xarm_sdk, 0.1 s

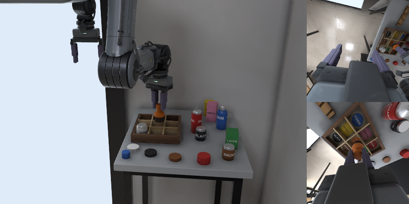R 277 -310 119, 0 -1 -100, -43 -90 0, 26. L 320 -21 288, 0 0 -100, 0 -100 0, 94. Base. Camera -831 -408 555, 93 10 -35, 11 -99 0
right.set_servo_cartesian([276.5, -309.9, 118.9, 179.7, -0.2, -25.2])
right.set_gripper_position(239)
left.set_servo_cartesian([319.8, -21.2, 287.9, -180.0, 0.0, 0.0])
left.set_gripper_position(850)
base.move(0.0, 0.0, 0.0)

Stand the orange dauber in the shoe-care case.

right.set_servo_cartesian([282.4, -303.2, 111.8, 180.0, -0.2, -25.2])
right.set_gripper_position(215)
left.set_servo_cartesian([319.6, -21.3, 287.9, -180.0, 0.0, 0.0])
base.move(0.0, 0.2, 0.0)
